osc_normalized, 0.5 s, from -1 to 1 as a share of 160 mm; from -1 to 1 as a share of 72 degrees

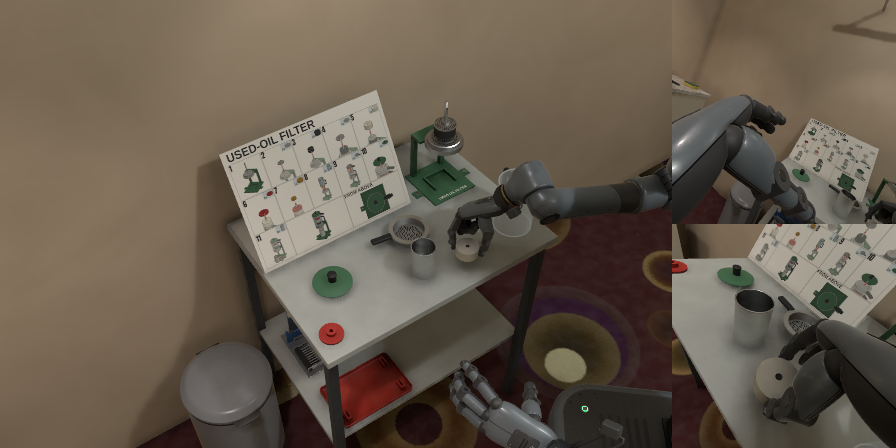R 500 -193 778, 9 29 -95, 94 -35 -2, 29, tips 17 14 124, 26 74 125, 6 44 64, -13 41 57. L 455 296 991, 23 -92 -31, -92 -10 -38, 96, tips 17 13 122, 29 -106 123, 6 -107 125, -18 -107 121. Base. Camera 558 924 1978, 15 -69 -71, -99 -16 -6

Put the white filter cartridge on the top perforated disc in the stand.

[0.003, -0.004, 0.017, 0.000, 0.000, 0.000, 0.73, 0.009, 0.146, -0.046, -0.013, -0.134, -0.053, 0.000, 0.000, 0.000, -0.001, 0.007, -0.006, 0.000, 0.000, 0.000, 0.000, 0.000, 0.000, -1.00, 0.000, 0.000, 0.000, 0.000, 0.000, 0.000, 0.000, 0.000, 0.000, 0.000, 0.000, 0.000, 0.000, 0.000, 0.000]
